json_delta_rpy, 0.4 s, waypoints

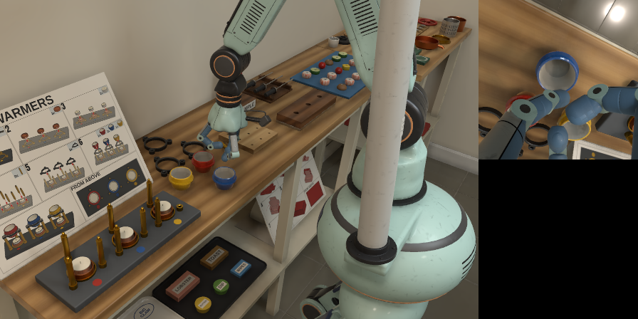R 332 75 94, 0 0 -100, 10 99 0, 10, tips 0 5 145, 15 8 111, -15 8 110. Base. Camera -229 873 737, 45 -70 -55, -81 -58 6

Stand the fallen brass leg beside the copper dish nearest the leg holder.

{"arm": {"position": {"x": 6.7, "y": -6.0, "z": 0.0}, "rotation": {"roll": 0.0, "pitch": 0.0, "yaw": -2.5}, "thumb": {"thumb_x": 0.0, "thumb_y": -5.0, "thumb_z": 2.7}, "index": {"index_x": 2.0, "index_y": 1.0, "index_z": -3.0}, "middle": {"middle_x": -1.0, "middle_y": 1.0, "middle_z": -2.0}}, "base": {"forward": 0.1, "left": 0.1, "turn_left": 0.0}}
